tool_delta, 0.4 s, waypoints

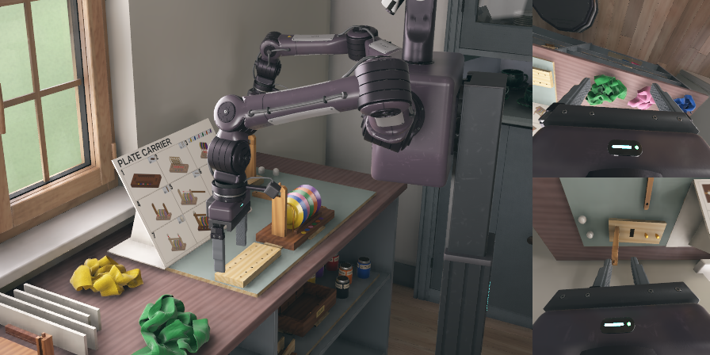R -35 742 2384, -22 97 13, -43 3 -90, 34. L -68 687 1350, 0 100 0, -31 0 -95, 110. Base. Camera 973, 0 36 93, 100 0 0

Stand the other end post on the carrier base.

R492483518500499516500 L500501500 B500500500
